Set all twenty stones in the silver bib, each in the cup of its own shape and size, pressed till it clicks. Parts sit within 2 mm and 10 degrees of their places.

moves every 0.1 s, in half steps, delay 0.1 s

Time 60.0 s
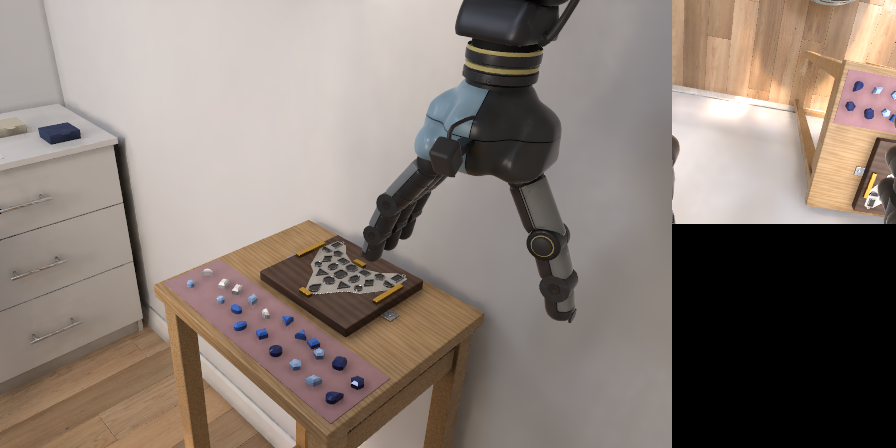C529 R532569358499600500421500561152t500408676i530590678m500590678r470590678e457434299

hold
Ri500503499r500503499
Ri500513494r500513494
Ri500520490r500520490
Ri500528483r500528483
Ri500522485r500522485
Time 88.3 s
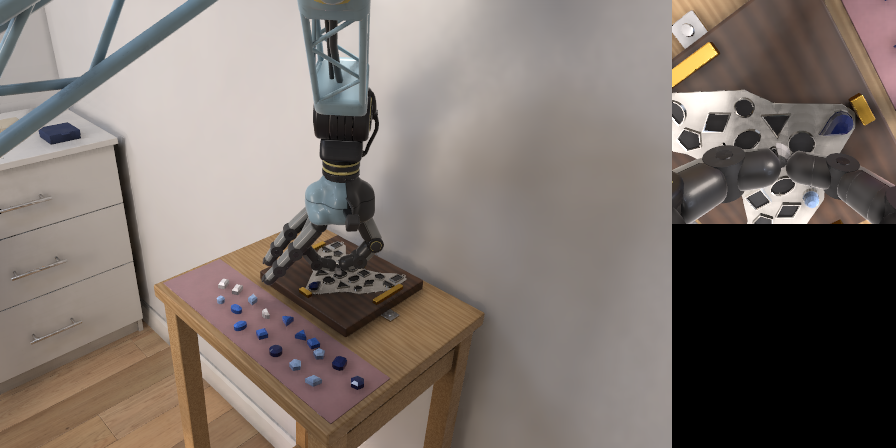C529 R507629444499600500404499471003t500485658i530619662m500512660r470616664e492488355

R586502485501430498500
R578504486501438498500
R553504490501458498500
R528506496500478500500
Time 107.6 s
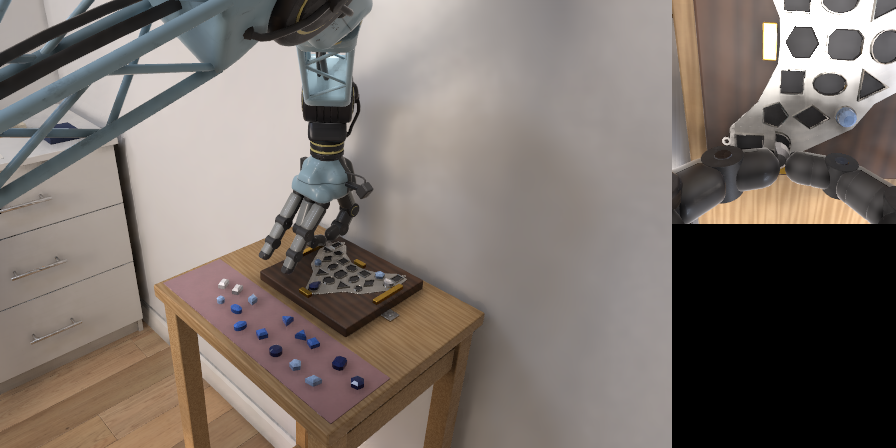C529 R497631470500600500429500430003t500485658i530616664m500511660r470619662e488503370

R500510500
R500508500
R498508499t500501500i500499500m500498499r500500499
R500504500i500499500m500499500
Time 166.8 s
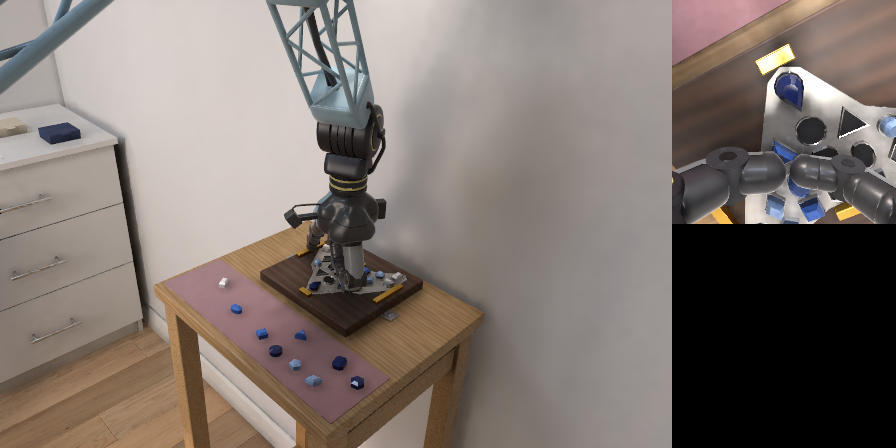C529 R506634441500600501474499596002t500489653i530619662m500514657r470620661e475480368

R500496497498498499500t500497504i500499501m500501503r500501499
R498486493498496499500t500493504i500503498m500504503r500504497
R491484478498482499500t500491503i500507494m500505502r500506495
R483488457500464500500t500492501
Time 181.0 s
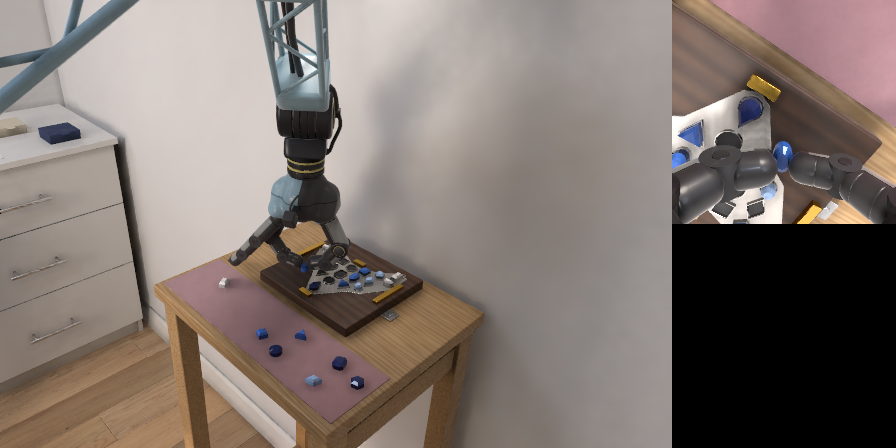C529 R492629450499600500409499541007t500483658i530618663m500513660r470614666e478482366

R557506538501568498500
R539506525501546498500
R519504512501522498500
R508502503501508498500
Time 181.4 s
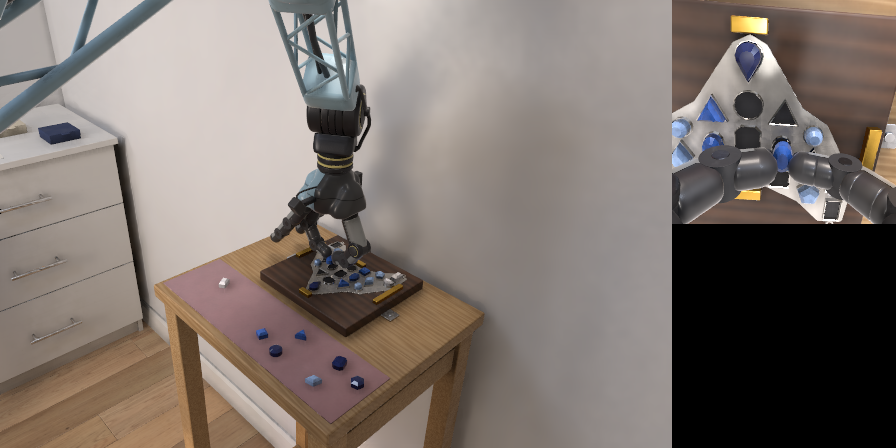C529 R500631455499600500429500571007t500483658i530618663m500513660r470614666e478486370

R502500501
hold
hold
R500502497500498500500
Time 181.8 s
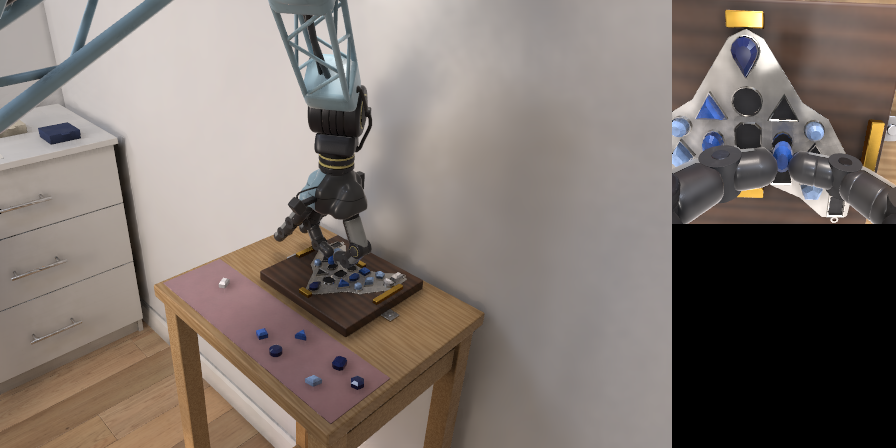C529 R501631456500600500430500572007t500483658i530618663m500513660r470614666e477486370

R501506498500496500500
R500510500
R500510500
R500510500
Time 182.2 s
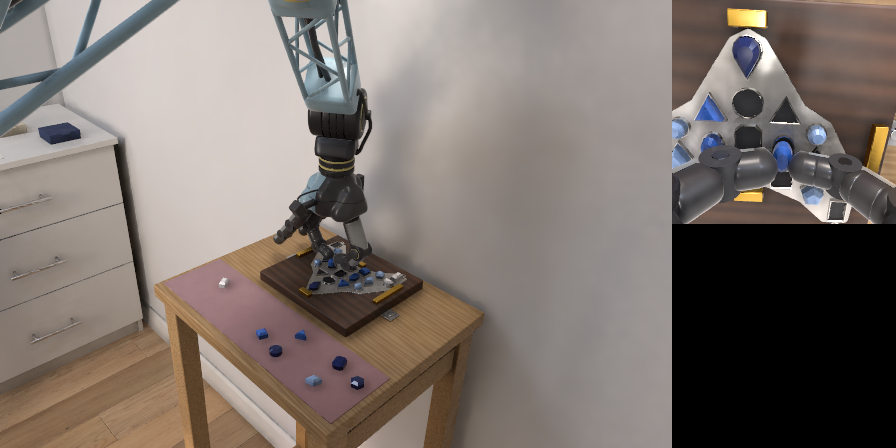C529 R501632455500600500429500571007t500483658i530618663m500513660r470614666e478487371

R500508500t500501499i500501499m500499499r500504497
Rm500499500r500501499
Rt500499500i500501500m500501500r500501500
Ri500501499r500499501
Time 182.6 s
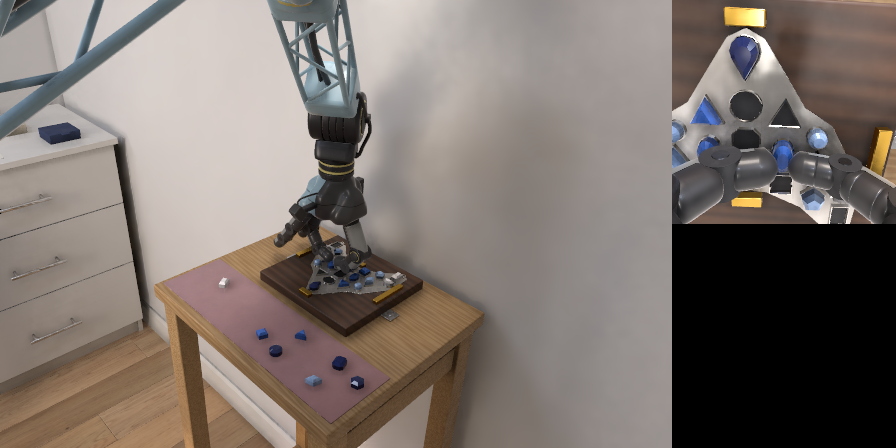C529 R501633455500600500429500571007t500483658i530617664m500513660r470616665e478488371

Rt500498500m500502500r500499501
hold
Rm500502500r500500499
Ri500504497r500505496
Rt500501500i500505496r500506495
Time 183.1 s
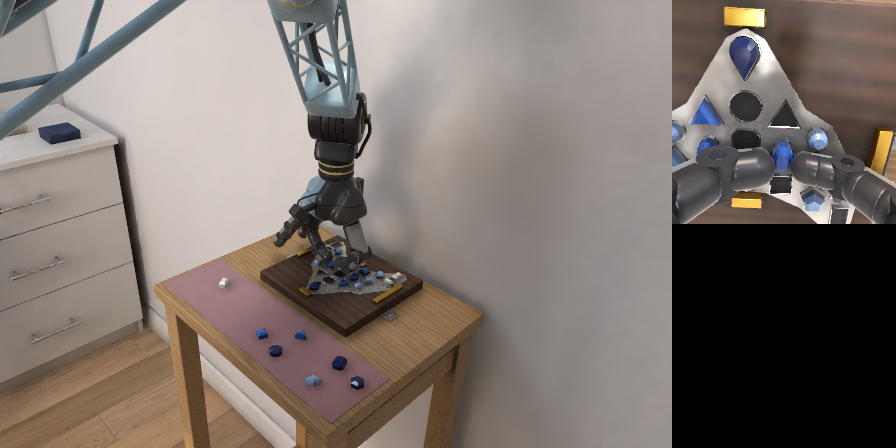C529 R501634455500600500429500571010t500481658i530618663m500515660r470615666e478488371

Ri500505496r500509493
R500496500i500503497r500505496
R500492500t500502500i500502498m500498500r500506494
R500488500t500505500m500495500r500504496
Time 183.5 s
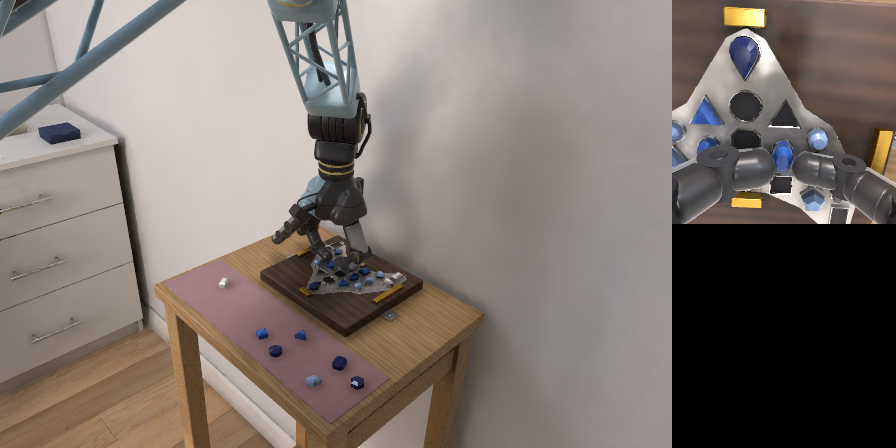C529 R501633455500600500429500571010t500482658i530623659m500516660r470621661e478488371

R500488500m500495500
Rt500504500m500495500
Rt500504500m500495500
R500504500t500504500m500496500
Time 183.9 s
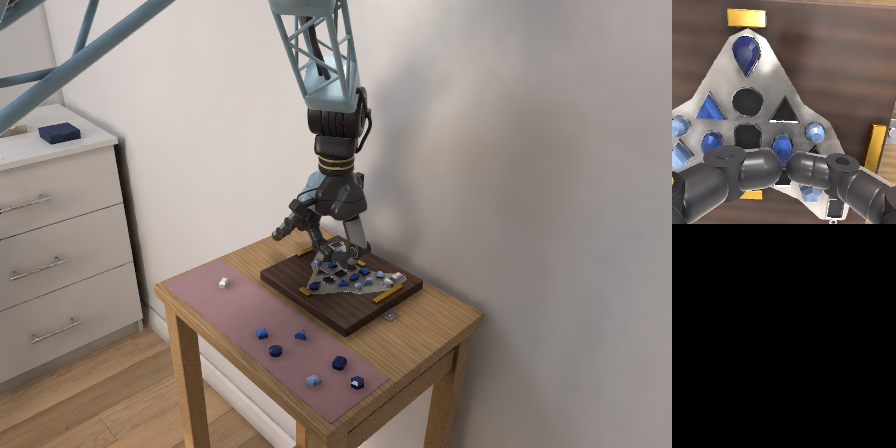C529 R501631455500600500429500571001t500486658i530622660m500511660r470620661e477487370

R500510500t500504500m500497500
R500518500t500501499i500502498m500497498r500503497
R501524498i500500499r500501499
R501530498i500499501m500497499r500501499
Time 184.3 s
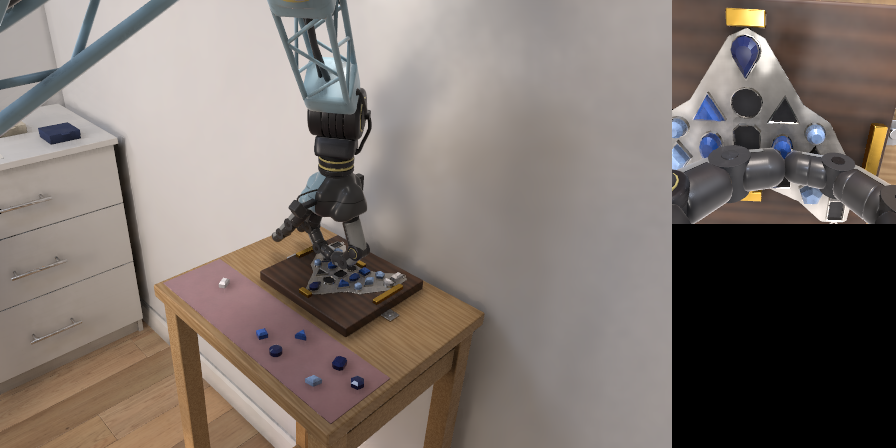C529 R501632456500600501429500571000t500489658i530622660m500509660r470620661e478487371

R501530498r500501499
R501530498i500501499
hold
hold
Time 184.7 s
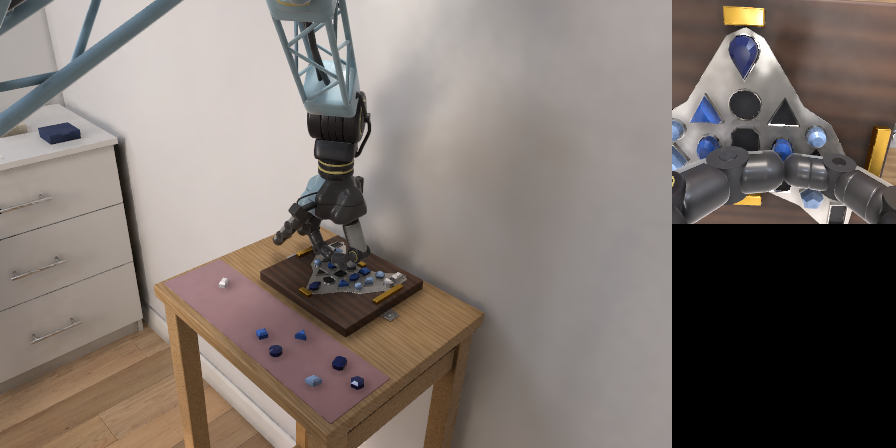C529 R501633456500600501429500571000t500488655i530620662m500509657r470617663e478488371

R500520497i500498501r500502498
R500512497r500504497
R499500492t500498503i500500499m500500503r500503497
R499490482t500494502i500505496m500506502r500505496
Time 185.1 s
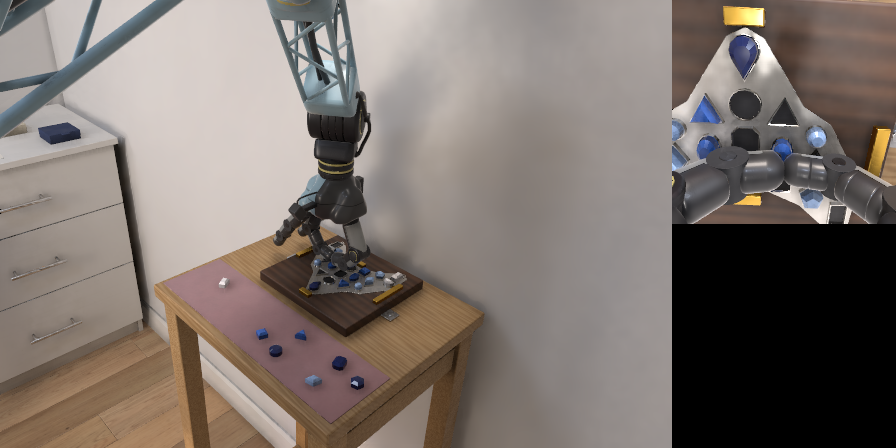C529 R501633456500600501429500571000t500488655i530617663m500509658r470616664e478488371

R496488449500504500500t500492502i500507494m500509502r500505496e504468471
R494490418500506500500t500493501m500508501e505452456
R490494390500508500500m500505500r500505496e503440447
R490498374500508500500r500504496
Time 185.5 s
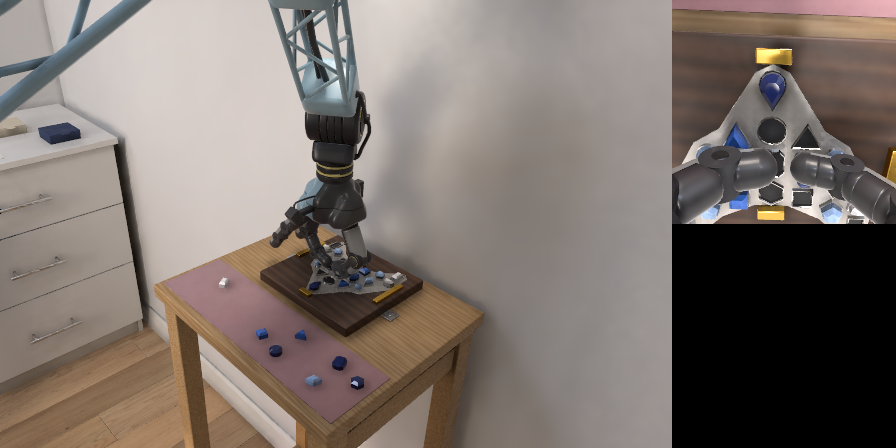C529 R500631446500600500431500572010t500482658i530623658m500516660r470621661e478481365

R488500366499508502500
R490500364499508502500r500504497
R488500366499510502500r500505496
R488502370497510500500r500503497
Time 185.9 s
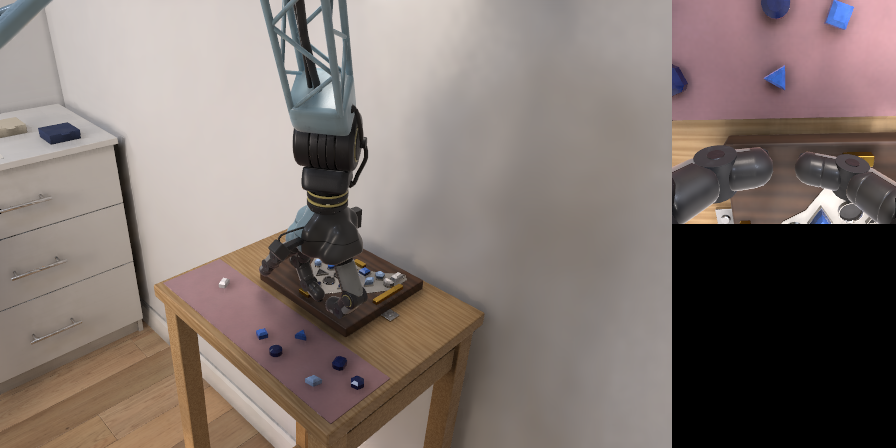C529 R498631418500600501435500576014t500480658i530624657m500518660r470622660e477468353

R490510380497508500500
R491520398499506502500
R493520432499504502500r500503497
R497514465
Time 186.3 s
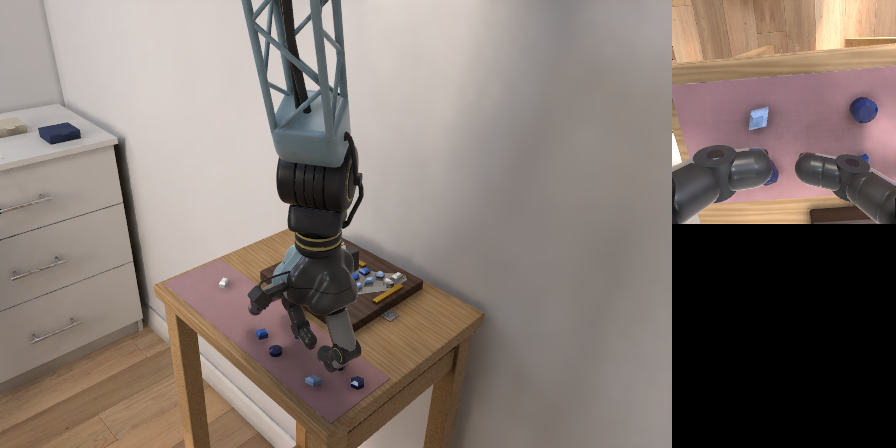C529 R495633393500600501440500580015t500480658i530624657m500518660r470622660e476460343

R500508487
hold
R500500500
hold
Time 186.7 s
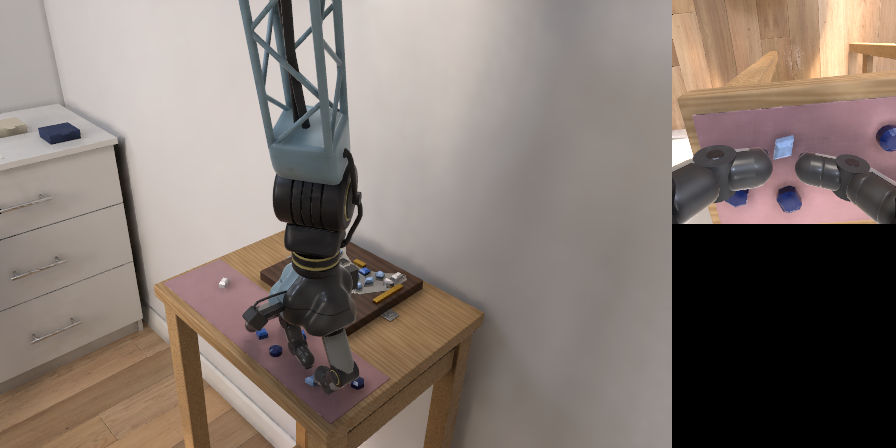C529 R495635388500600500441500581015t500480658i530624657m500518660r470622659e477461343

hold
R500500500500502500500
R500502500
R502508501500502500500
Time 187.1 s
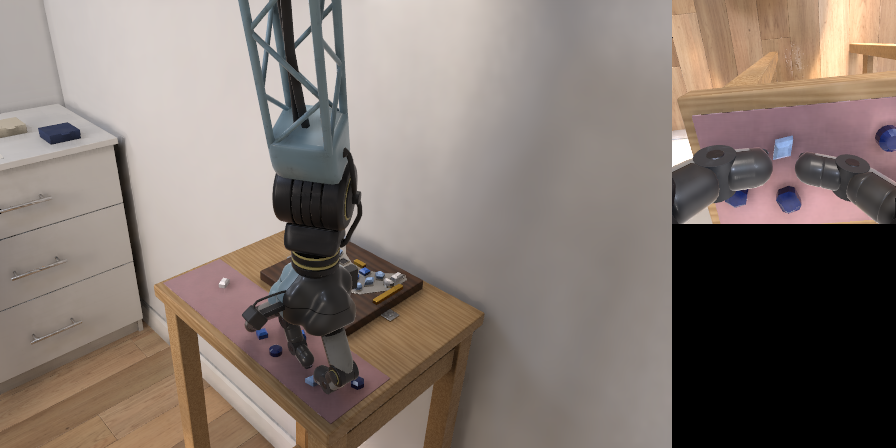C529 R495635388500600500441500581015t500480658i530624657m500518660r470622659e477460343

R502512501
R502514501
R500512500t500501500r500502498
R498510499t500501499i500498502m500498499r500501499
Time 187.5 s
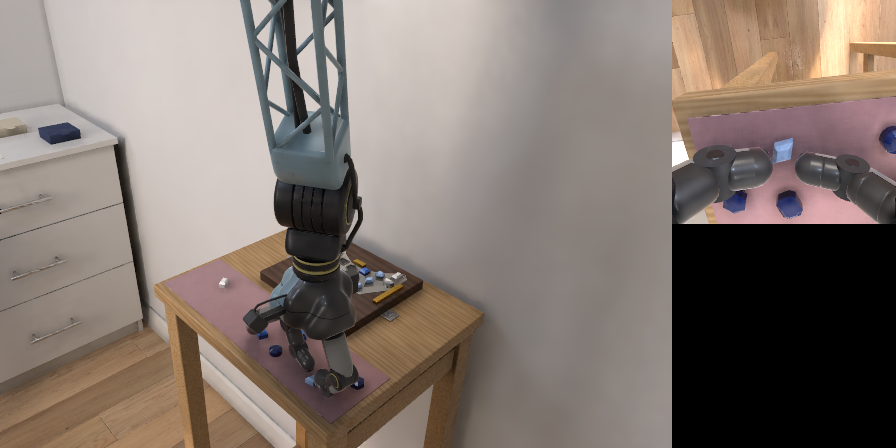C529 R495637388500600500442500581015t500480658i530624657m500518660r470622659e477462344

Rt500502500i500501500m500499500r500502498
Ri500500501
Rt500501500i500497503m500499500r500501499
Rt500502500i500499500m500498500r500504497
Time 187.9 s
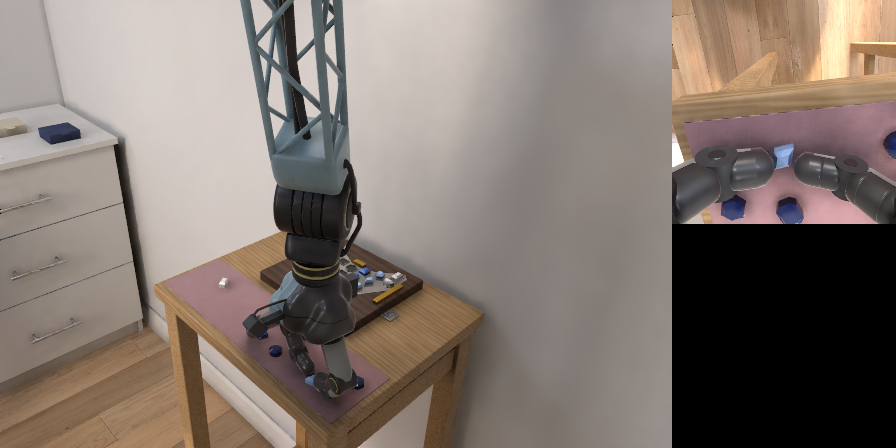C529 R495638388500600500442500581012t500481658i530625657m500517660r470621660e478463345

Rt500504500i500501499m500496500
Rm500496501
Rt500504500m500496500
Rt500504500m500499500
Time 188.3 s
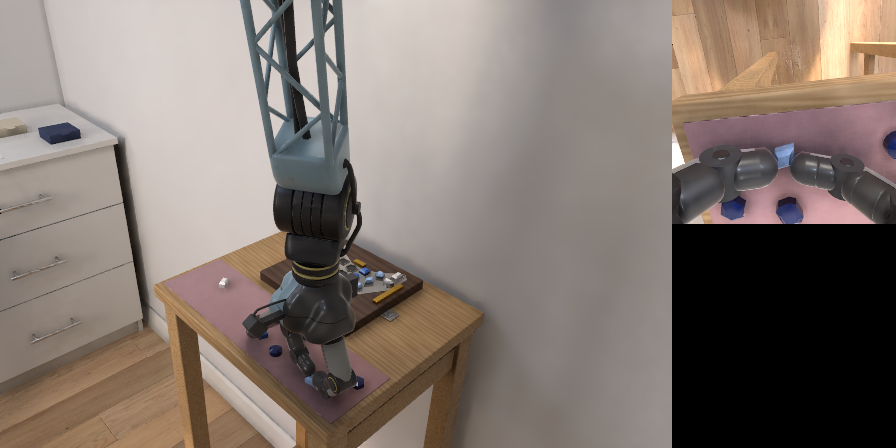C529 R495638388500600500442500581006t500484658i530625657m500514660r470624658e478463345

Rt500500499i500498502m500498499r500498501
Ri500495504r500495504
Rr500494505
Ri500496503
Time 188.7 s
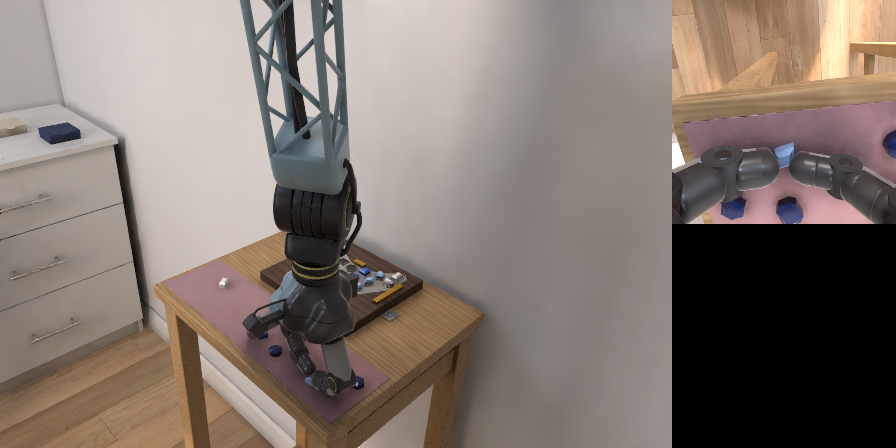C529 R495638388500600500442500581006t500484658i530622660m500513660r470621659e478463345

Rt500501499i500496503m500498499r500496503
Ri500496503r500497502
Rr500498502
Ri500498502r500499501
